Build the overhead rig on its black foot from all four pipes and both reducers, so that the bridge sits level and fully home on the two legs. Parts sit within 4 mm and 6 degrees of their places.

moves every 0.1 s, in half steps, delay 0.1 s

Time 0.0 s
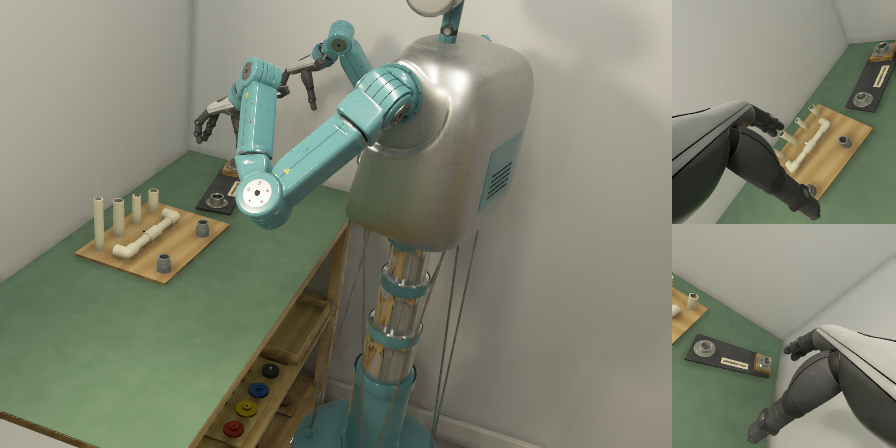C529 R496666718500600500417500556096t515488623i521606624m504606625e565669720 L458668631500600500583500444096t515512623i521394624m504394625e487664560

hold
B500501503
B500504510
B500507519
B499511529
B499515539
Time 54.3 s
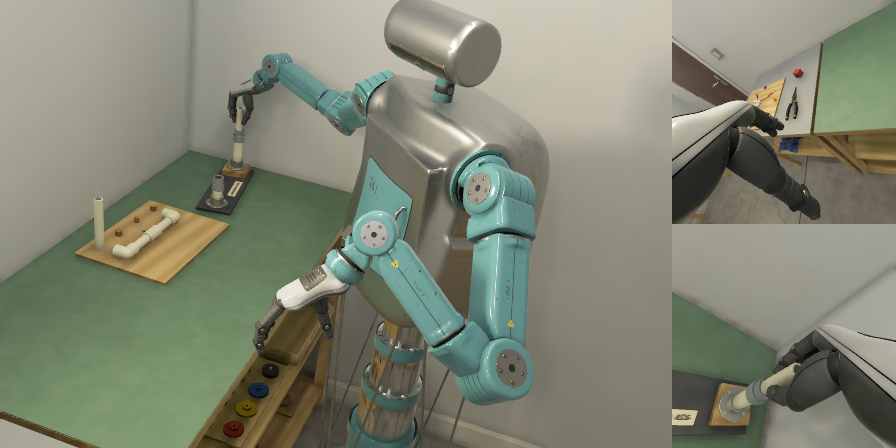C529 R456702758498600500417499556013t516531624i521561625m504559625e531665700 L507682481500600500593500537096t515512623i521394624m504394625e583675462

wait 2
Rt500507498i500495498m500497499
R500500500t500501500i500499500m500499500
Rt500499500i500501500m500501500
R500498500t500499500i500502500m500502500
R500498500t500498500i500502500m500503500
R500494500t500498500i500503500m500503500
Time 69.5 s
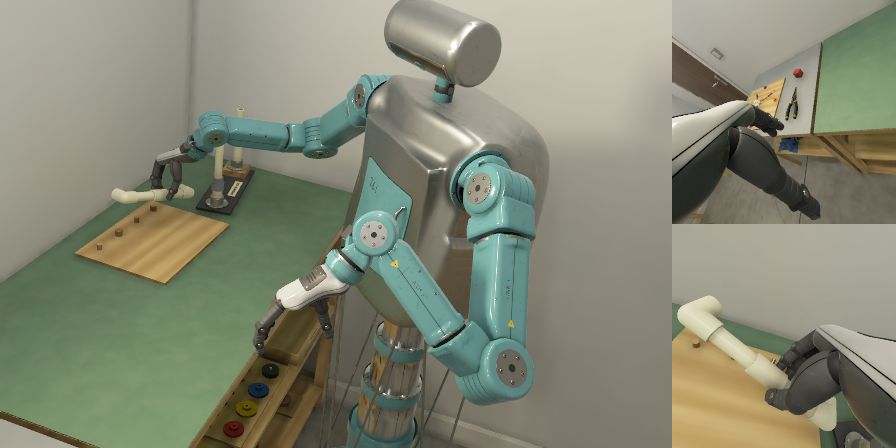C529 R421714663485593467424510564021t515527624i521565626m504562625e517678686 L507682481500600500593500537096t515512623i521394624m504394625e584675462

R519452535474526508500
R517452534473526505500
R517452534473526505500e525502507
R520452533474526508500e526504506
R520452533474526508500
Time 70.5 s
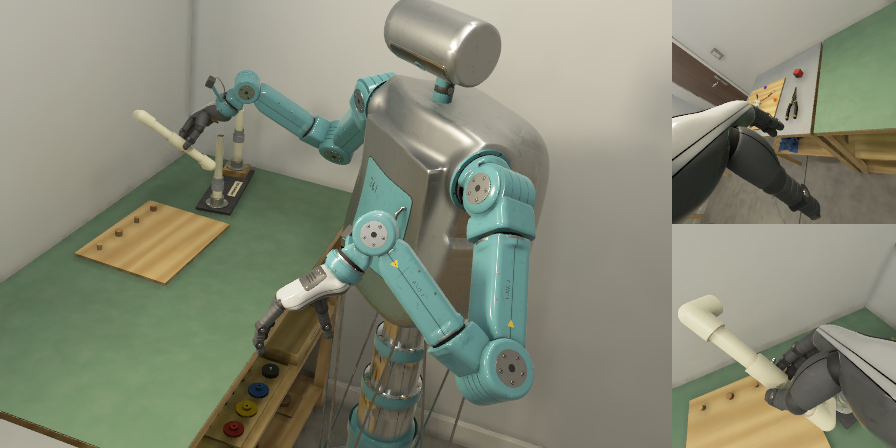C529 R430687681451566443457539581021t515527624i521565626m504562625e529682686 L507682481500600500593500537096t515512623i521394624m504394625e583675462

R521460536474526508500
R519464535474526508500
R520468533473526505500
R519472531473526505500
R519476531474526508500
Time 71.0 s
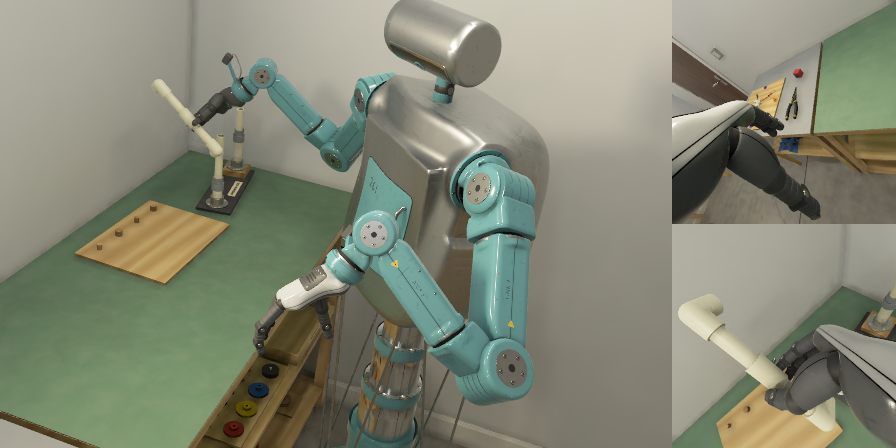C529 R434678689435550442472555579021t515527624i521565626m504562625e530685684 L507682481500600500593500537096t515512623i521394624m504394625e583675462

R516482527474526508500
R514486522474526508500
R513490519474526508500
R513492519475526506500e503512484
R512494517475526506500
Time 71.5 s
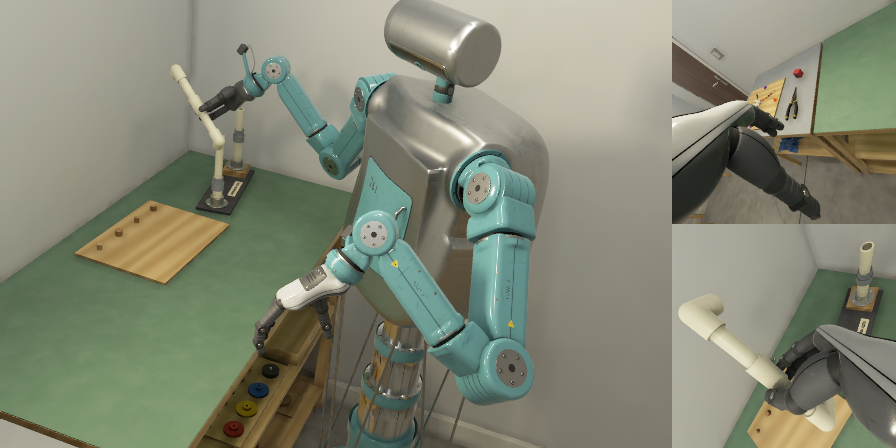C529 R437673696419531450485572568021t515527624i521565626m504562625e530689679 L507682481500600500593500537096t515512623i521394624m504394625e583675462

R512496517474526508500
R512496517472526507500
R510498516472526507500
R510500516474526508500
R512502517474526508500
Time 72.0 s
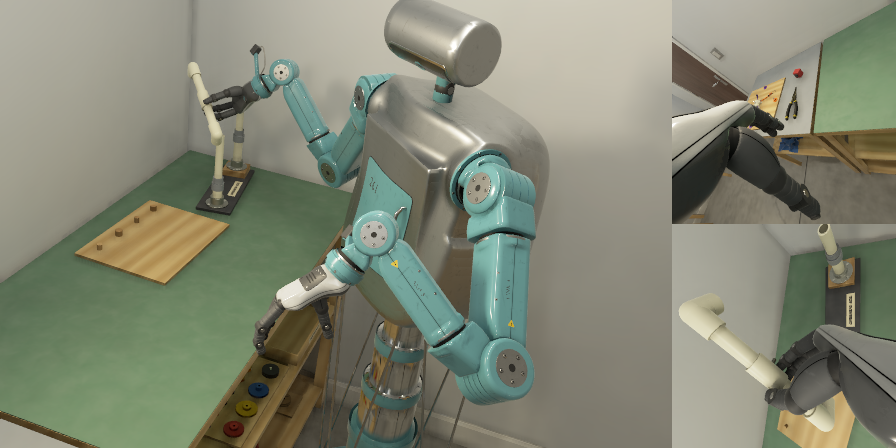C529 R440672701407514467496587549021t515527624i521565626m504562625e529693672 L507682481500600500593500537096t515512623i521394624m504394625e584675462

R513502519475526506500
R512502521475526506500
R512504521472526507500
R512502521472526507500
R513504519474526508500
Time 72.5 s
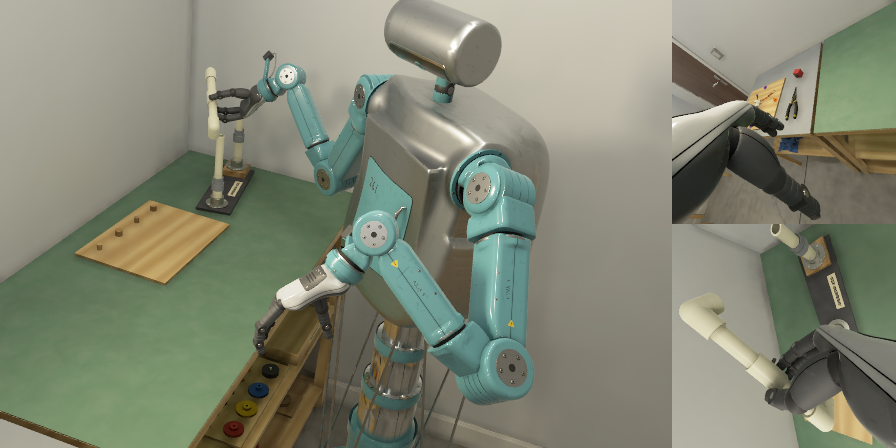C529 R443672707401503486499596529021t515527624i521565626m504562625e526695666 L507682481500600500593500537096t515512623i521394624m504394625e584674462

R513504519475526506500
R511504518475526506500
R512504521475526506500
R519512535480522506500e496504494
R527520550485516504500e506500505
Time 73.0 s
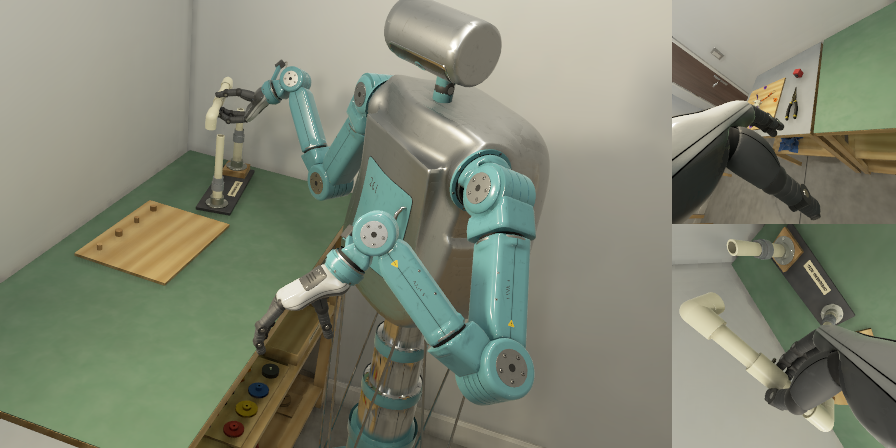C529 R446673714401497510497600507021t515527624i521565626m504562625e523697661 L507682481500600500593500537096t515512623i521394624m504394625e583675462

R530528558490510502500e512498512
R527534555495506502500
R518536537
R508530517
R503518504
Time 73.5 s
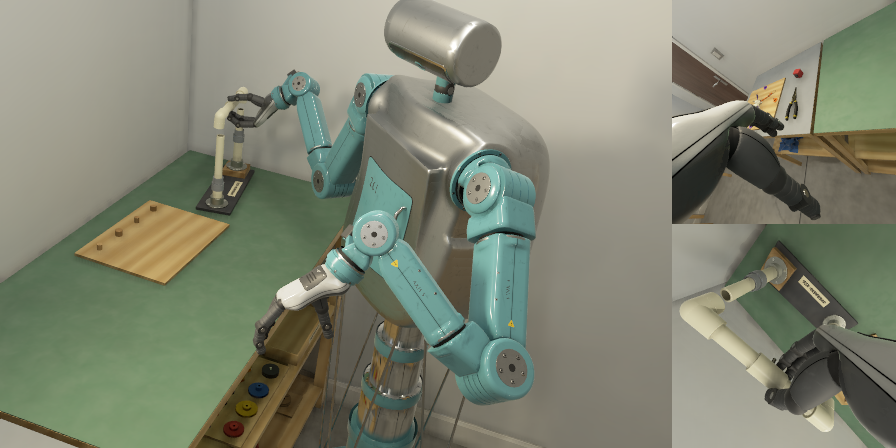C529 R453682726401496516496600500021t515527624i521565626m504562625e526697662 L507682481500600500593500537096t515512623i521394624m504394625e584675462

R502506501
hold
hold
hold
R498506499500496496500
R497512501497492492500
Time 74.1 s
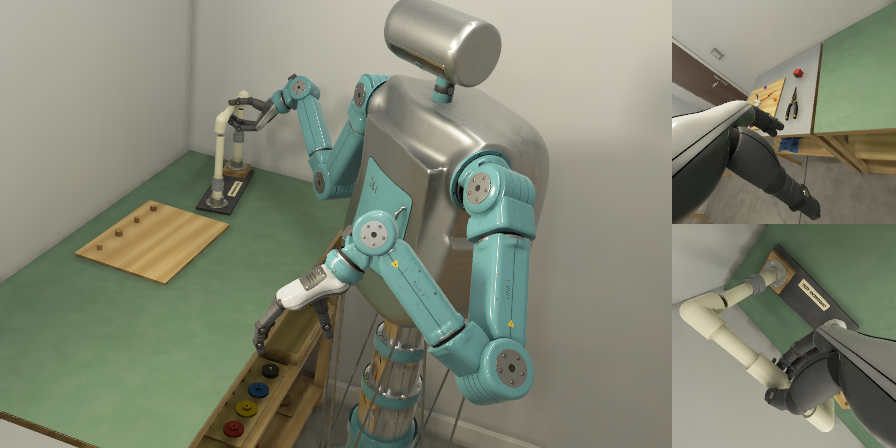C529 R453683727401497516497600500021t515527624i521565626m504562625e526697663 L507682481500600500593500537096t515512623i521394624m504394625e583675462

R499510502
R500506500t500511497i499491497
R500504500
R498506499
R500508500
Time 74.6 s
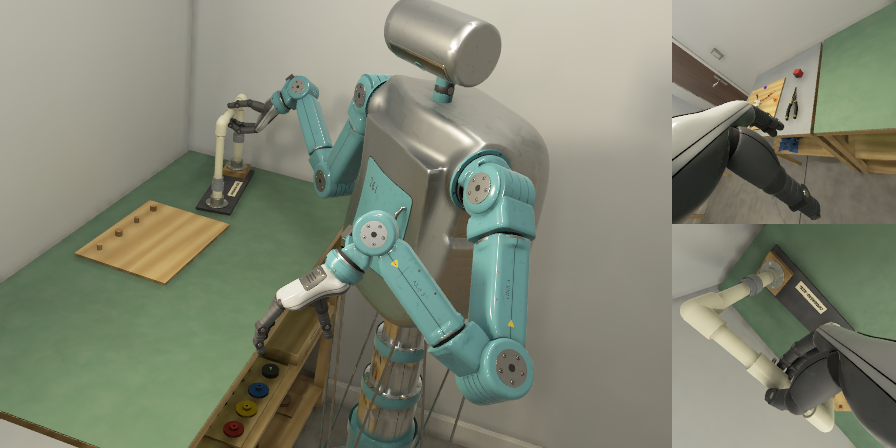C529 R452685727401499513499600499021t515527624i521565625m504562625e527697664 L507682481500600500593500537096t515512623i521394624m504394625e583675462

R500510500
R500508500
hold
hold
hold
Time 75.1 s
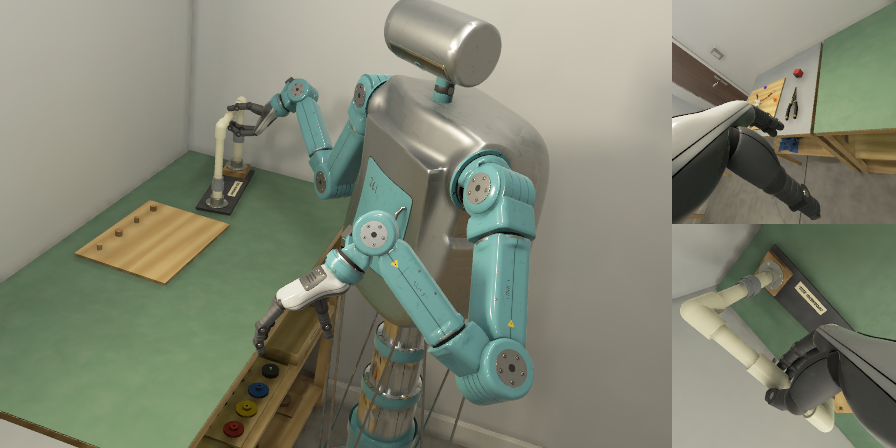C529 R452687727401500513499600499021t515527624i521565625m504562625e527697663 L507682481500600500593500537096t515512623i521394624m504394625e583675462

R500502500
R501506498
R501510498
R500512500
R500512500
R500508500
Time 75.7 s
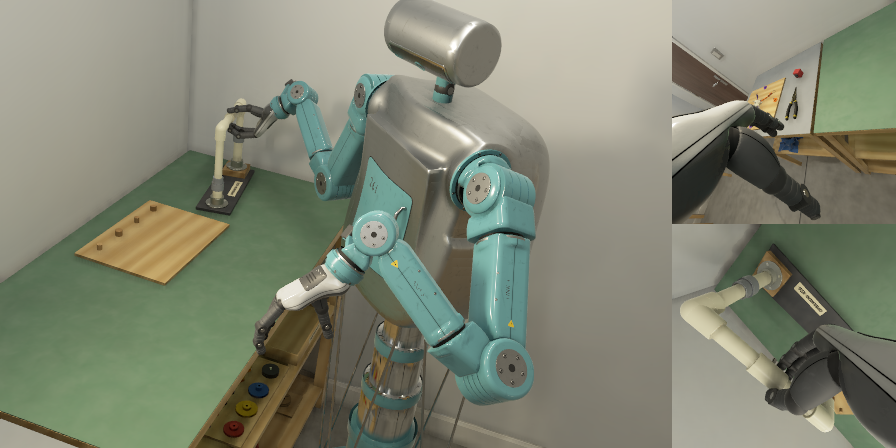C529 R452690727401499513499600499021t515527624i521565625m504562625e528698662 L507682481500600500593500537096t515512623i521394624m504394625e583675462

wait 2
R500500500t500507499i500495499m500498499
R500498500t500502500i500499500m500499500
Rt500499500i500501500m500501500
Rt500499500i500501500m500502500
Rt500498500i500502500m500502500
R504500500t500498500i500502500m500503500
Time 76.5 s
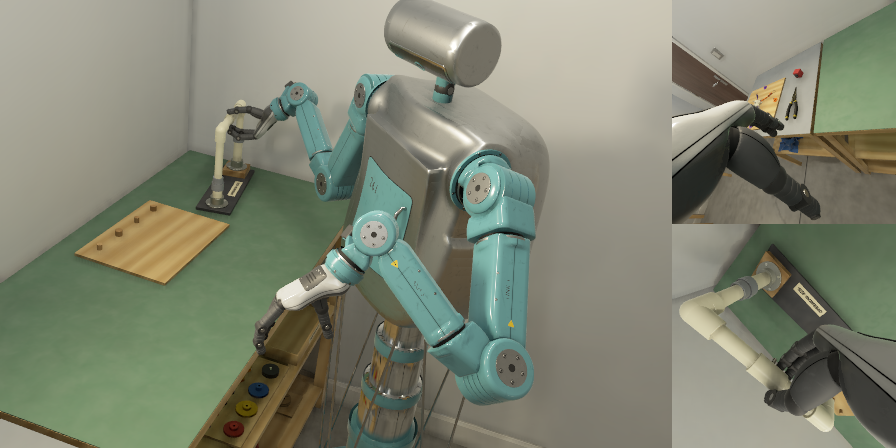C529 R452690727401500513499600499025t515525624i521567626m504564625e528698662 L507682481500600500593500537096t515512623i521394624m504394625e583675462

R521500497t500493500i500507500m500509500
R540500494t500488500i500512500m500515500
R553492491500506500500t500485500i500515500m500516500
R558478489500514500500t500490500m500513500
R559460488500522500500m500507500
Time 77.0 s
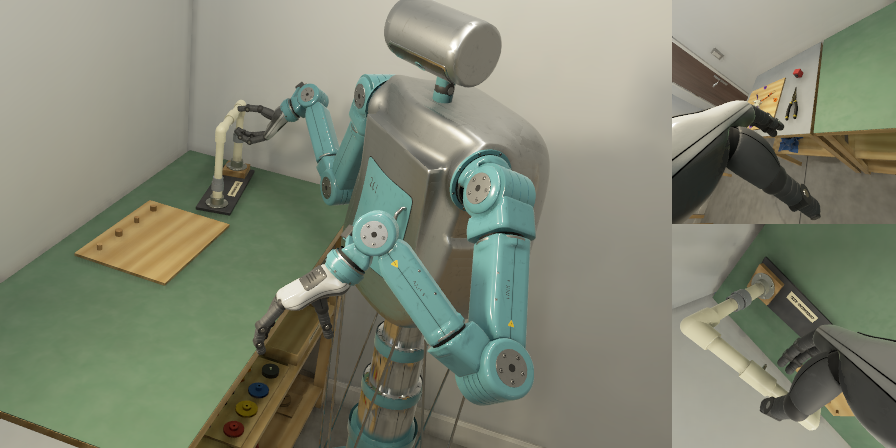C529 R463688725402500518499600499056t515510624i521582626m504581625e532700658 L507682481500600500593500537096t515512623i521394624m504394625e583675462

R557446487500530500500
R555442486500534500500i500501500
R550446488500532500500e502502492
R537458491500524500500
R524472496500516500500
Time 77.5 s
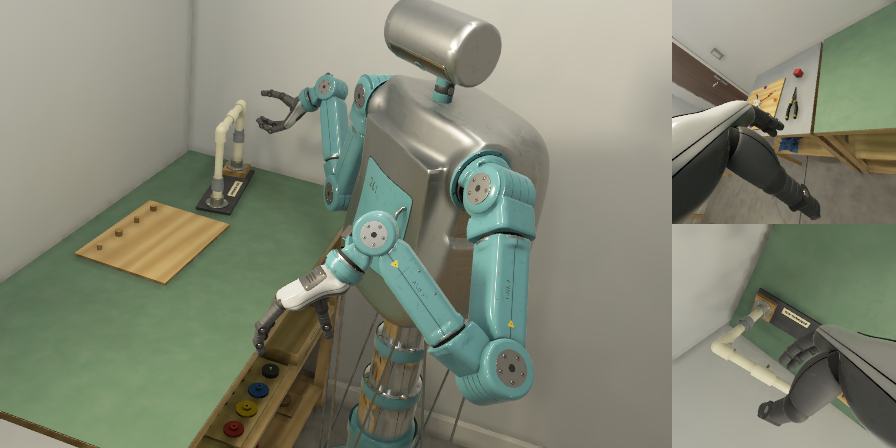C529 R477674723410500543500600500060t515509624i521584626m504584625e533701655 L507682481500600500593500537096t515512623i521394624m504394625e583675462

R512486499
hold
hold
R500500500
hold
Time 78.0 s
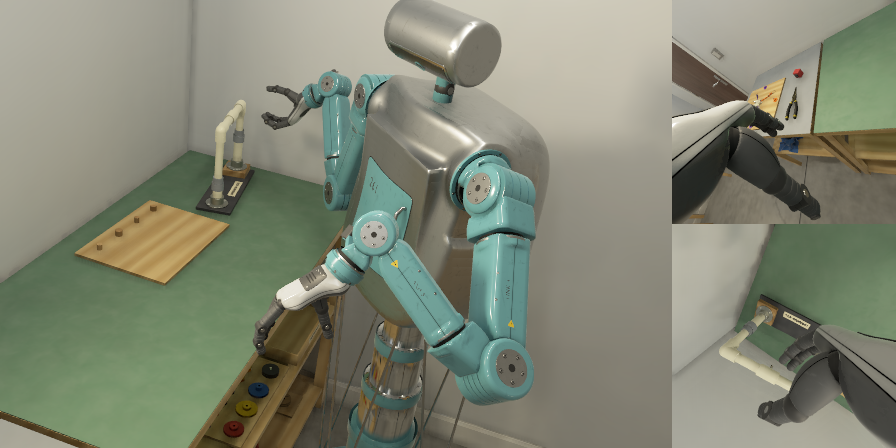C529 R478673723411500546499600500060t515509624i521584626m504584625e533701655 L507682481500600500593500537096t515512623i521394624m504394625e583675462

hold
hold
hold
hold
hold
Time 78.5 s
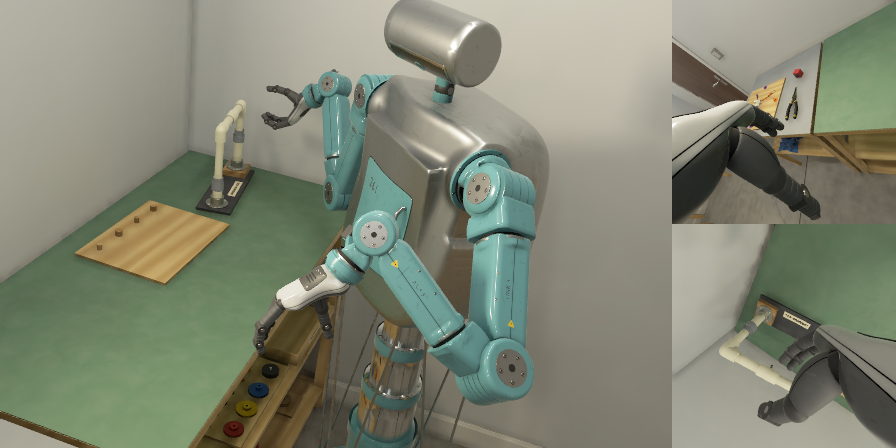C529 R478673723411500546499600500060t515509624i521584626m504584625e533701655 L507682481500600500593500537096t515512623i521394624m504394625e583675462

done
